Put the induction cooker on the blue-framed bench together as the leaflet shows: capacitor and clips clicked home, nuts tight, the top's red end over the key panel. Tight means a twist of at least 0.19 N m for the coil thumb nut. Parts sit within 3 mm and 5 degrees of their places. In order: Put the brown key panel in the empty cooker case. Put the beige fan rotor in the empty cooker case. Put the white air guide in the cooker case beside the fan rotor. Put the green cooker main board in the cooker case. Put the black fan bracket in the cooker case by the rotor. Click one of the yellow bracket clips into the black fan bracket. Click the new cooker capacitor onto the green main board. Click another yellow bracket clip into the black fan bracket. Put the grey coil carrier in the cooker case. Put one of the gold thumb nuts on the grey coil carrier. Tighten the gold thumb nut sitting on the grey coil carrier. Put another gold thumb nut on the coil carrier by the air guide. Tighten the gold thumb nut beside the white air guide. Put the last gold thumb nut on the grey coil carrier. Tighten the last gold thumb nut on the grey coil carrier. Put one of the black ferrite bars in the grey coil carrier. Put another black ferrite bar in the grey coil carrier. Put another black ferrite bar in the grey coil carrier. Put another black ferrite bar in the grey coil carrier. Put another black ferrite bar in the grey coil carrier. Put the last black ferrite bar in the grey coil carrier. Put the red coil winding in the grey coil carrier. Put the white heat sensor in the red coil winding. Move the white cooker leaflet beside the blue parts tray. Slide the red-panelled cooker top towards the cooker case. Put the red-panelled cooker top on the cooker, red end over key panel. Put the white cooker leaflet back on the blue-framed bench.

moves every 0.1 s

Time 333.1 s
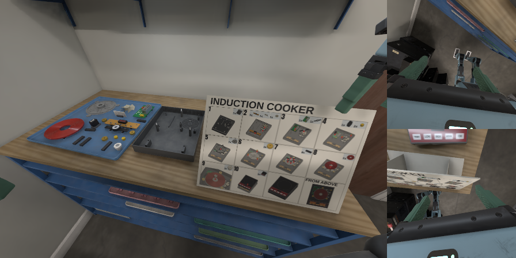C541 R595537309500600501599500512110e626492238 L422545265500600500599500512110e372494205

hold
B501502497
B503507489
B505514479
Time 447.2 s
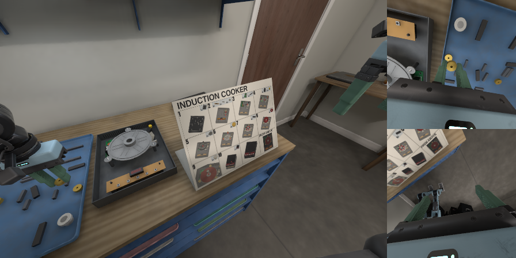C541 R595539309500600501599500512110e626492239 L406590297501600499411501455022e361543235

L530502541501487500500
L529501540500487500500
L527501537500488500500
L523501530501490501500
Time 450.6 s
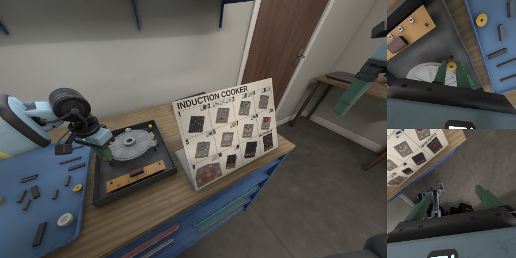C541 R595539309500600501599500512110e626492239 L423595320500600500407500537022e375545259

L500500500500553500500
L500500500500553501500
L500500501500553500500
L500500501500552500500e500498500
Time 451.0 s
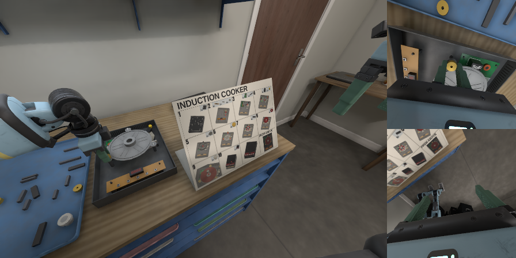C541 R595539309500600501599500512110e626492239 L423595320500600501461499592022e375546259

L500500501500552501500
L500500500500553501500
L500500501500553500500
L500500501500553500500
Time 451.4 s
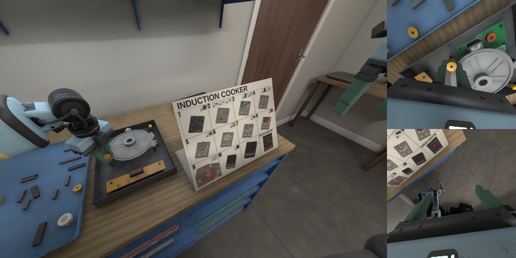C541 R595539309500600501599500512110e626492239 L423595320500600501537499593022e375546259

L500500501500553501500
L500500501500553501500e500497500
L500500501500553501500
L500500501500552501500
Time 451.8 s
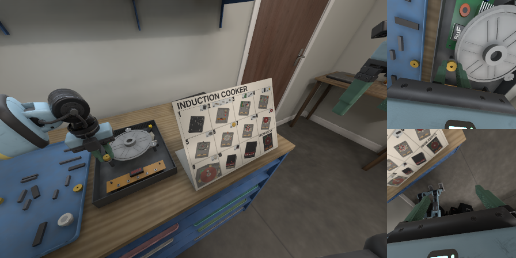C541 R595539309500600501599500512110e626492239 L423595320501600502592499539022e375545259

L500500501499552501500
L500500501499553501500
L500500501500549500500
L500500501500531500500
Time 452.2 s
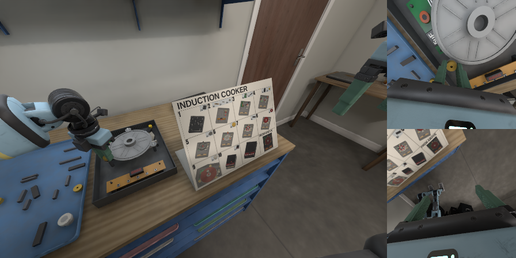C541 R595539309500600501599500512110e626492239 L423595320501600501593499464022e375546259

hold
L500500501500502500500
hold
hold
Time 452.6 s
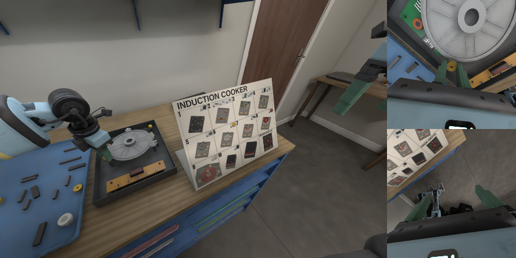C541 R595539309500600501599500512110e626492239 L423595320501600501589499454022e375546259

L500500501500477500510e500496500
L500500501500454500500
L500500500500445500500
L500500500500445500500
